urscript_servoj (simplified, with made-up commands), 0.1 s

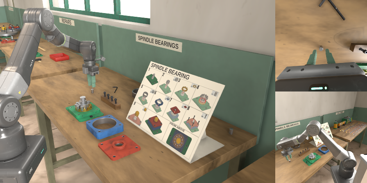R joints -72 53 60 0 67 32, 311 578 55, 0 0 -100, 66 -75 0, 30. Torso joints 465. Base. Camera 587 -873 576, 0 93 -37, 100 -1 -2
servoj([-1.2652, 0.9205, 1.0481, -0.0020, 1.1694, 0.5508])
rq_move(184)
set_torso([0.465])
set_base([0.000, 0.000, 0.0000])

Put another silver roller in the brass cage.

servoj([-1.2654, 0.9424, 1.0604, -0.0022, 1.1366, 0.5600])
